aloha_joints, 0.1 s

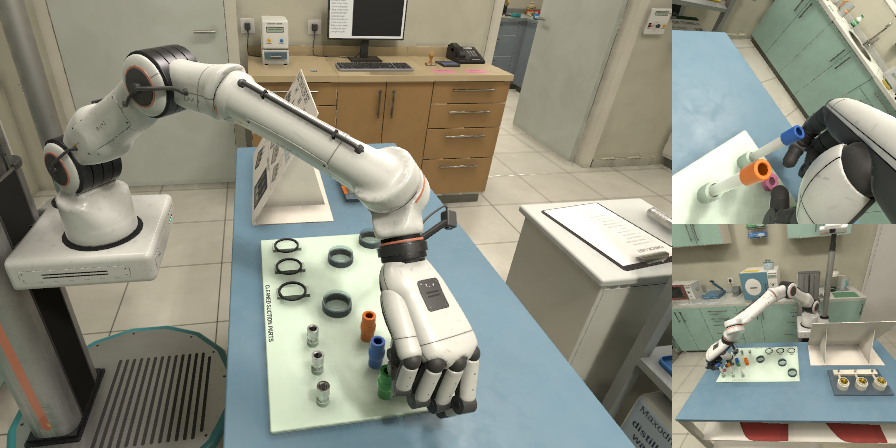R joints 39 48 58 -48 57 30, 634 -565 27, -14 -5 -99, 34 -94 0, 14, tips 25 41 155, 25 92 157, 9 62 105, -14 57 94, -31 55 84. Torso joints 450. Base. Camera 440 -939 541, 15 84 -52, 99 -16 4
[0.674, 0.841, 1.012, -0.845, 1.001, 0.518, 0.10, 0.025, 0.041, 0.155, 0.025, 0.092, 0.157, 0.009, 0.062, 0.105, -0.014, 0.057, 0.094, -0.031, 0.055, 0.084, 0.450, 0.000, 0.000, 0.000]

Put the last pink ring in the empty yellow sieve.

[0.671, 0.843, 1.020, -0.848, 0.992, 0.532, 0.10, 0.025, 0.041, 0.155, 0.025, 0.092, 0.157, 0.009, 0.062, 0.106, -0.014, 0.057, 0.094, -0.030, 0.055, 0.084, 0.450, 0.000, 0.000, 0.000]
